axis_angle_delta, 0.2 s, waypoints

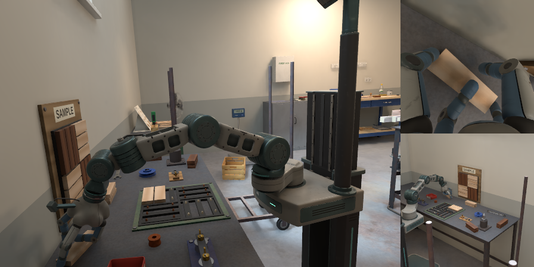R 813 79 32, 36 -18 -91, -45 -89 0, 140, tips 0 -78 158, 41 0 158, 0 80 157, 13 0 136. Base. Camera 659 839 467, -29 -94 -19, -95 30 -6

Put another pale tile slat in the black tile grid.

position: -3.2 -0.8 3.0; rotation: -0.01 0.01 1.00 0.5; gripper: 12.5; thumb: 0.0 0.6 0.1; index: 0.0 0.0 0.0; middle: 0.0 -1.0 0.2; ring: 0.0 0.0 0.0
base: 0.0 0.0 0.0
